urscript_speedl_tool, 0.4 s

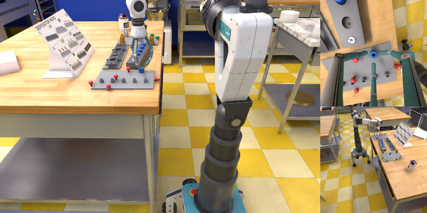R -108 484 1112, 0 100 0, 68 0 -74, 43, tips 0 -28 200, 24 14 199, -24 14 200. Base. Camera 1438, -1 56 83, 100 2 0

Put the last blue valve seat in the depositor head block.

speedl(in_tool([0.000, -0.001, 0.041, 0.00, 0.00, 0.00]), a=5)
rq_move(191)
set_thumb([0.000, 0.000, 0.000])
set_index([0.000, 0.000, 0.000])
set_middle([0.000, 0.000, 0.000])
set_base([0.000, 0.000, 0.000])
